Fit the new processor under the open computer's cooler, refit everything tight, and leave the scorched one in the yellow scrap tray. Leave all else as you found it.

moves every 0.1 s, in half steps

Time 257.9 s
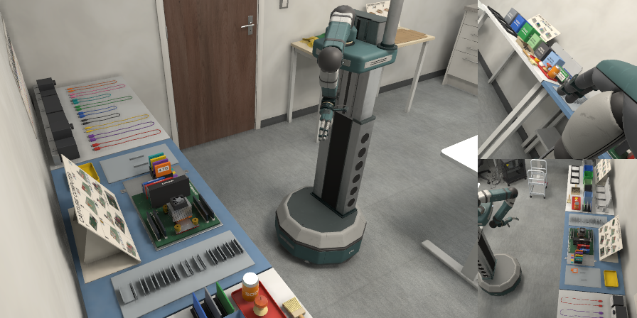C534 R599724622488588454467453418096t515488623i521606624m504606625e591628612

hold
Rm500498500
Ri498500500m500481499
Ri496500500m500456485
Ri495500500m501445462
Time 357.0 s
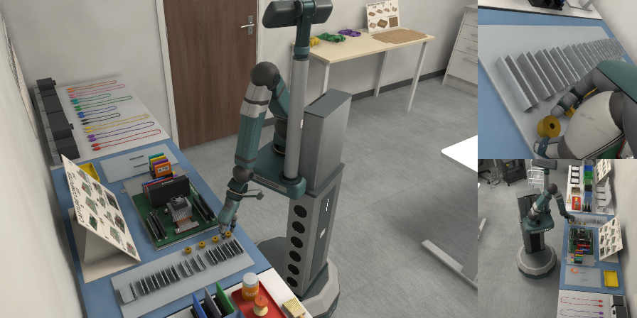C534 R491757505500600500440500420020t515523624i515571625m507545564e524622555

Ri500502500m500498508
R500496500m500499508
R500486500
R502470501m499501503
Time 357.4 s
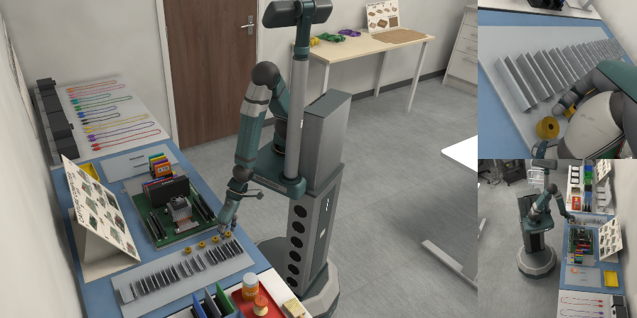C534 R491756505500600500440500420023t515520625i515573625m507543573e525621556

R501454503
R499452502
R500470500
Rt501501499
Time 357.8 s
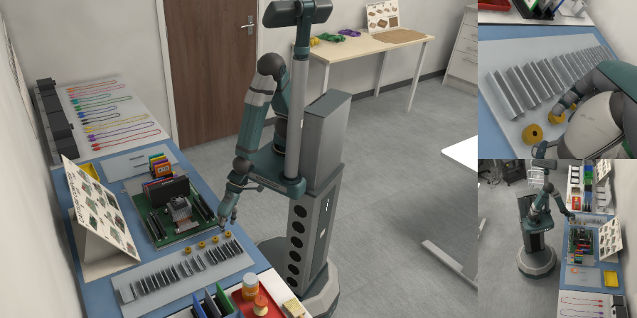C534 R491747505500600500440500420024t515520625i515573625m506544574e530616562

hold
hold
Rt500499500
Rt500494502i501507502m500500508
Rt500483502i502516502m499510530
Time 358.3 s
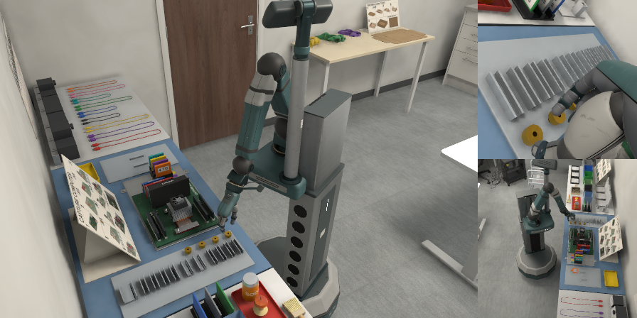C534 R491747505500600500440500420025t515519624i515575626m506543576e530616562

Rt500473500i505526500m499538547
Rt500474497i508525497m498560540
Rt500482497m501547522
Rm502527503
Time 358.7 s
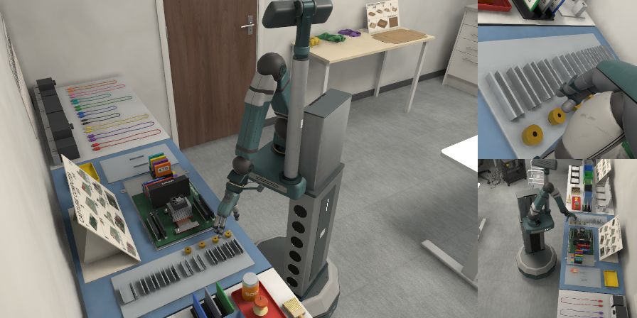C534 R491747505500600500440500420094t515491624i523604625m504595626e530616562

Rm502511499
hold
R492494504500502500500
R475482510500506500500
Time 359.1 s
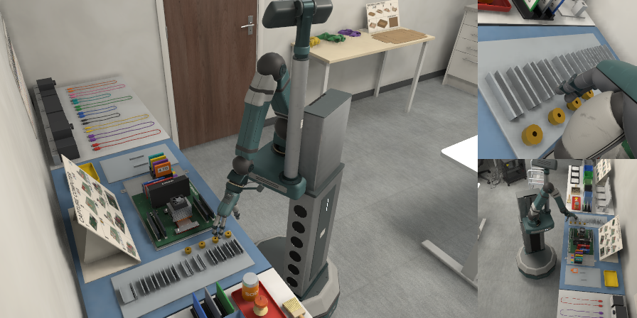C534 R491747505500600500439500420096t515488623i524605625m506606625e530616562

R453466517500512500500
R433452524500518500500
R420446530500520500500
R415442532500520500500
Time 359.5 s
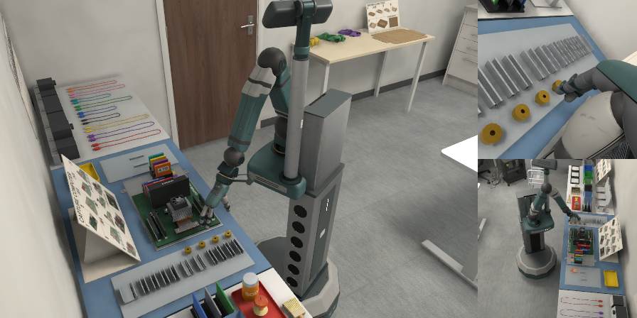C534 R479739509500600500431500428096t515488623i524605625m506606625e531614569

R413442533500520500500
R411444537500520500500
R409452543502520501500
R406470550502522501500
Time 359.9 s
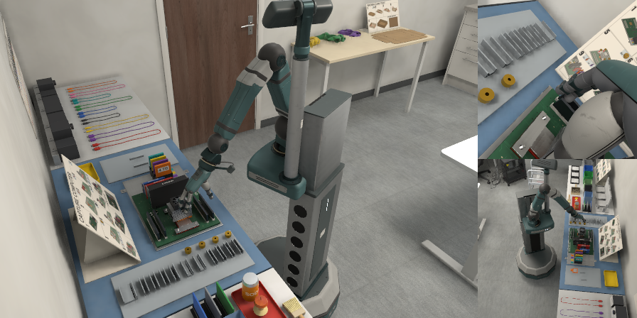C534 R461727516500600500421500438096t515488623i524605625m506606625e530612575

R409494554500522500500
R416522552499520502500
R435544542501514503500
R465564525
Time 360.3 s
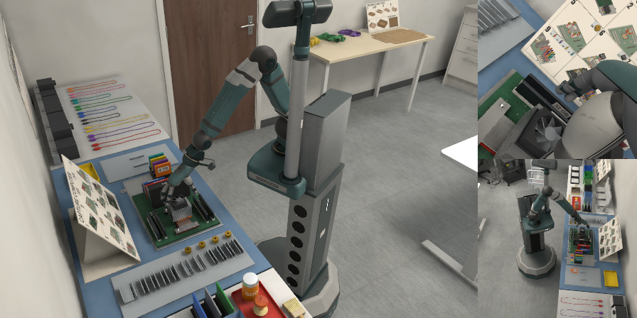C534 R447729524501600500414500449096t515488623i524605625m506606625e522615574

R488570510
R499558504
R501538503
R501516503
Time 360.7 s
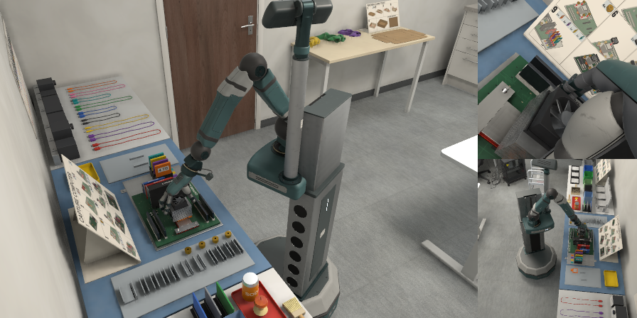C534 R444741526500600500413500450096t515488623i524605625m506606625e514620571

hold
R500500500
hold
hold
Rt500509502i500495501m500494501
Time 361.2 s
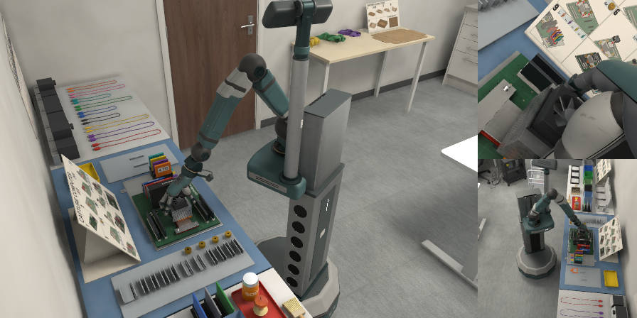C534 R444742526500600500413500450096t515488623i524605625m506606625e514620570

hold
Rt500508501i500496500m500495500
Rt500505500i500504499m500496500
Rm500496500
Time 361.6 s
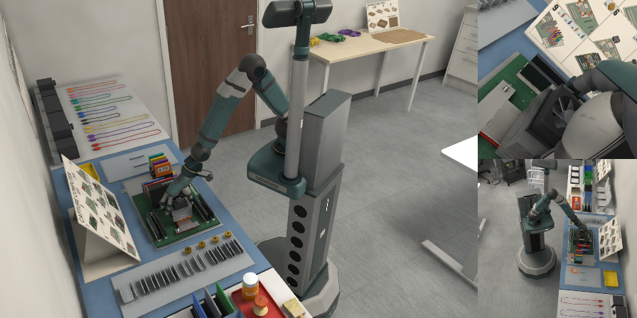C534 R444742526500600500413500450087t515498625i524600626m506599625e514620570

Rt500504500m500495500
Rt500504500m500496500
Rt500504500m500496500
Rt500499500m500495500
Rm500495500
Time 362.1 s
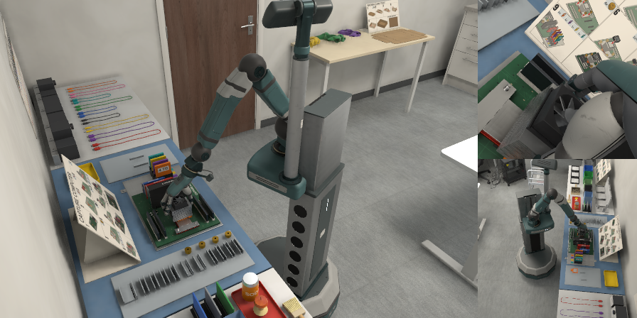C534 R444742526500600500413500450083t515501624i524603625m506594626e514620570

Rt500506501i500498501m500498500
Rt501520500i500492502m500492499
Rt501533497i499486503m500486498
Rt501534497i499485503m500483498
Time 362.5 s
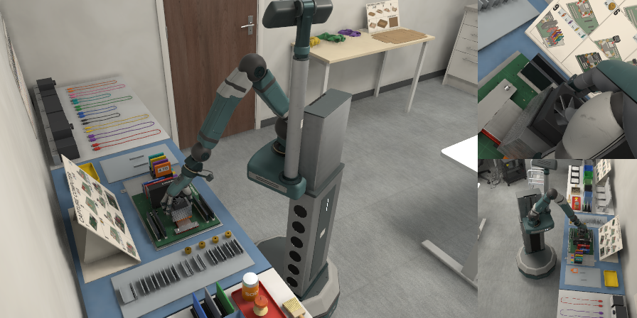C534 R444742526500600500413500450077t516504625i524598627m506593625e514620570

Rt501534496i499487502m500480497
hold
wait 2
R500488500
R500476500
